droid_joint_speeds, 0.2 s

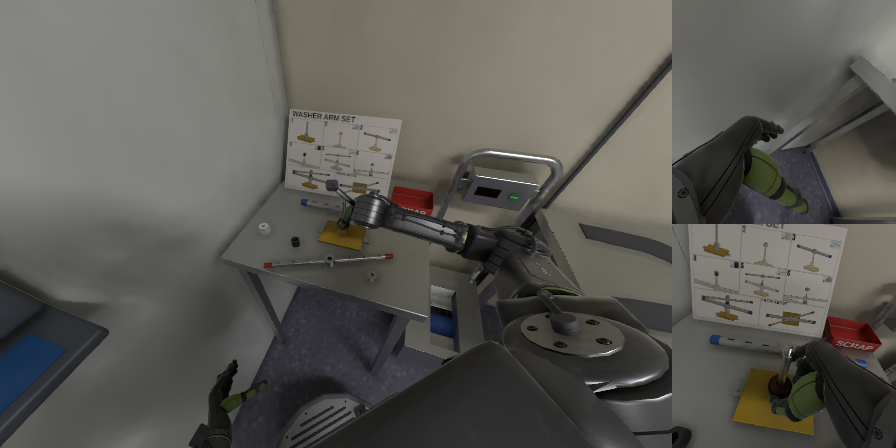R joints 43 52 -53 113 22 -81 112, 539 -264 922, 37 30 -88, 62 -79 -1, 34, tips 15 21 124, 15 96 126, 6 43 74, -10 40 66, -21 39 60. L joints -32 12 -12 96 6 -1 83, 321 131 686, 51 -76 -41, -75 -62 23, 96, tips 15 12 123, 21 -106 124, 4 -106 125, -13 -107 122, -28 -104 102. Torso joints 444. Base. Head -24 45. Camera 94 -35 1415, 64 -29 -71, -41 -91 0

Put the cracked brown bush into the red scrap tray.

[0.00, 0.00, 0.00, 0.00, 0.00, 0.00, 0.00, 0.69, 0.000, 0.008, -0.001, 0.000, -0.027, 0.000, 0.000, 0.000, 0.000, 0.000, 0.000, 0.000, -0.005, 0.003, -0.001, 0.00, 0.00, 0.00, 0.00, 0.00, 0.00, 0.00, 0.00, 0.000, 0.000, 0.000, 0.000, 0.000, 0.000, 0.000, 0.000, 0.000, 0.000, 0.000, 0.000, 0.000, 0.000, 0.000, 0.000, 0.000, 0.000, 0.00, 0.00, 0.00]
